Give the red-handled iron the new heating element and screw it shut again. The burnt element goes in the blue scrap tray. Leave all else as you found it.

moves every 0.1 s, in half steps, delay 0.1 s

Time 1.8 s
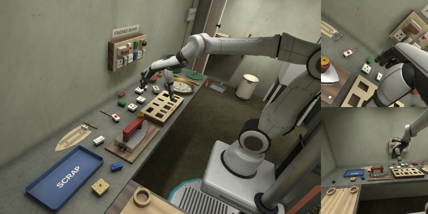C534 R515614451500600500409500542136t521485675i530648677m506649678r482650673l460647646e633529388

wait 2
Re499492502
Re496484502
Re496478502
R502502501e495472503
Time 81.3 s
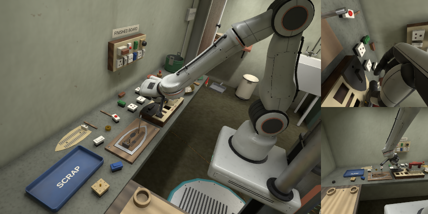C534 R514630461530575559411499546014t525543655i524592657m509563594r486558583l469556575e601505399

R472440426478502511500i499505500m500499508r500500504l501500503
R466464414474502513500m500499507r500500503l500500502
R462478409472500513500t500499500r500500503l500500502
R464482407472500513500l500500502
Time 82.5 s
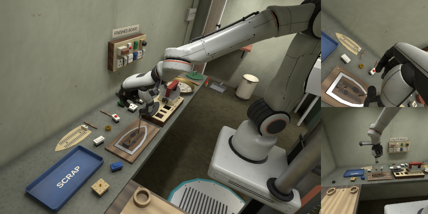C534 R492615404504599509411500546027t524533654i523600657m509562605r486557593l470556584e613503395

R486588469488500506500
R496602489
R503604500
R503590502
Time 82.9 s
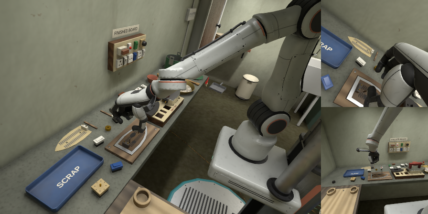C534 R488631395501600501411500546027t524533654i523600657m509562605r486557593l470556584e602505394

R503570502
R503546500
R503524500
hold
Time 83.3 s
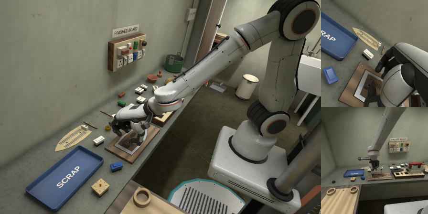C534 R488647395501600500411501546027t524533654i523600657m509562605r486557593l470556584e591508392

hold
R503498502
hold
hold
R506510502t501507500i501495500
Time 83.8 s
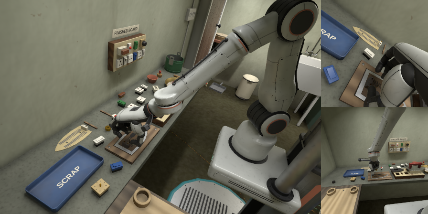C534 R488648395500600500411500546027t524533654i523600657m509562605r486557593l470556584e591508392

R509522502
R506528502499498502500t500506500i500495500
R504526501i501495500
R503522500i501495500
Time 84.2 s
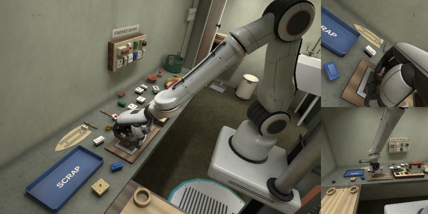C534 R489652395500600500411500545018t525539655i524595657m509562605r486557593l470556584e589509392

R502514501t500501500i501495500
R502506501t500502500i499500500
Rt500499500i500499500
Rt501506498i501493497m500500498r499500499l501500499
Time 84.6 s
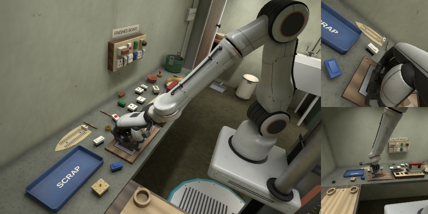C534 R489655395500600499411500545015t524541655i525591657m509562605r486557593l470556584e586510392

R502500501t501513495i503485493m500499495r500500496l501500496
Rt502519492i503481490
Ri503482492m500500495r500500496l501501496
Rt502519493i503481492m500500495r500500496l501501496
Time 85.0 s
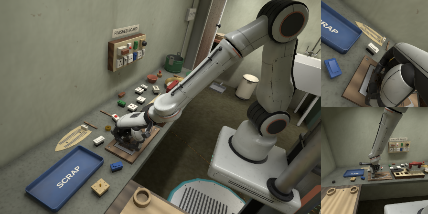C534 R489656395500600499411500545012t524542654i525589656m509561601r486557590l470556581e586510392

Rr500500496
R502496501i504481491m500500496r500501496l500501497
R503480500t502519492m500500496r499501496l500501497
R503460500
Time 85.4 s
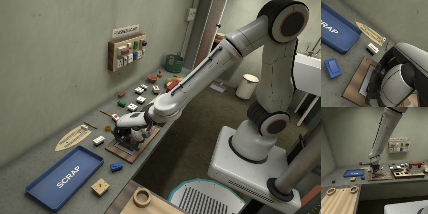C534 R489655395500600500411500545012t524542654i525589657m509561596r486557585l470557577e586510392

R503440500m500501496r499501496l500501497
R502432501
R503428500501500498500
R503428502m500502498r500502499l500501499
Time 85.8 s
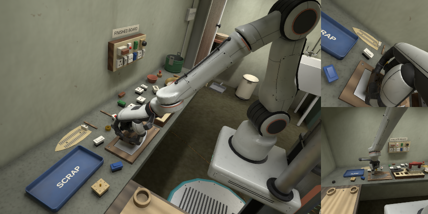C534 R489644395499600499411499545012t524542654i526589657m509562591r486558581l469559573e595507393

R502428501
R500428500
R497428495r500502499
R487434487
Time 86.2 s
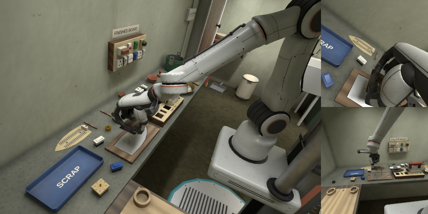C534 R489629395499600500411499545013t524542654i526589657m509564589r486560580l469560573e605504394

R463458463
R442490441
R429512428500498500500
R429520426
